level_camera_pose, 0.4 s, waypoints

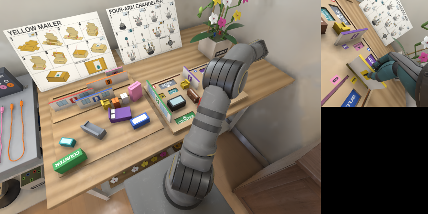R 305 522 603, 9 99 6, -53 0 85, 4, tips 13 32 105, 18 49 105, 3 48 106. Base. Camera 613, 0 80 60, 100 0 0
R576630401509599506447500585004t500500500i500500500m500500500 B500500500

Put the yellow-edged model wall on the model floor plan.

R576631400508600505444500583000t499506498i500498499m500497499
